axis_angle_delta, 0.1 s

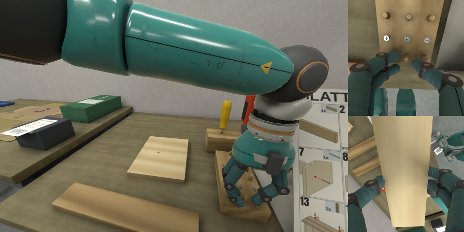R 381 -336 1237, 0 0 -100, -81 59 0, 63, tips 0 -41 145, 12 39 146, -12 39 146. L 373 -150 821, -1 0 -100, -21 -98 0, 18, tips 0 18 145, 12 -17 147, -12 -17 147. Base. Head 0 22. Camera 201 0 1067, 93 0 -38, 0 -100 0

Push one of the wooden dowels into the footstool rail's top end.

right position: 0.0 0.0 0.1; gripper: 4.8; thumb: 0.0 5.0 -2.2; index: 0.0 -4.4 -1.5; middle: 0.0 -4.4 -1.5
left position: 0.0 0.0 -0.6; rotation: 0.09 -0.91 0.41 0.1; gripper: 1.8; thumb: 0.0 0.0 0.0; index: 0.0 0.0 0.0; middle: 0.0 0.0 0.0
base: 0.0 0.0 0.0
